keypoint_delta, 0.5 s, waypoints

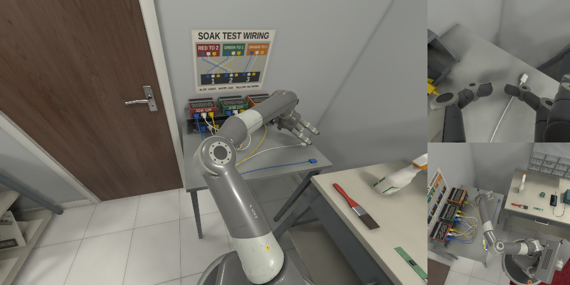R 428 473 641, 53 76 37, 65 -8 -76, 21, tips 0 -24 158, 30 125 157, 0 21 160, -30 125 157. Base. Head 17 41. Camera 559, 1 67 74, 100 -1 0

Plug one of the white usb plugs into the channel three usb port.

R540529497549500431511497404t500499499i500500500m500500500r500500500
